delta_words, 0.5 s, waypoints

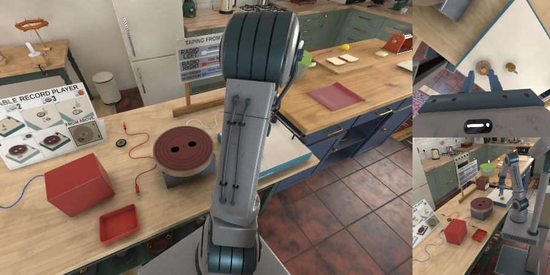R 189 579 502, 0 100 0, 31 0 95, 32. Base. Camera 735, 0 73 68, 100 0 0

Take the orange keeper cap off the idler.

R right 16 down 22 tipaway 0
